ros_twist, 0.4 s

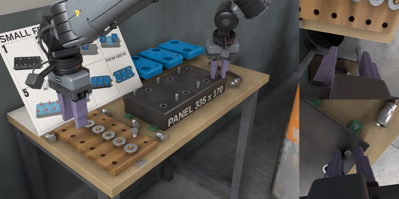R 78 -279 56, 15 -15 -98, -70 -71 0, 23. L 130 260 112, 0 0 -100, -100 0 0, 41. Base. Camera -434 608 511, 60 -64 -48, -74 -68 -1

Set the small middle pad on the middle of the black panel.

right_twist: {linear: {x: 0.000, y: 0.000, z: 0.032}, angular: {x: 0.00, y: 0.00, z: 0.00}}
right_gripper: {position: 0.023}
left_twist: {linear: {x: 0.000, y: 0.000, z: 0.000}, angular: {x: 0.00, y: 0.00, z: 0.00}}
left_gripper: {position: 0.041}
cmd_vel: {linear: {x: 0.000, y: 0.000}, angular: {z: 0.000}}
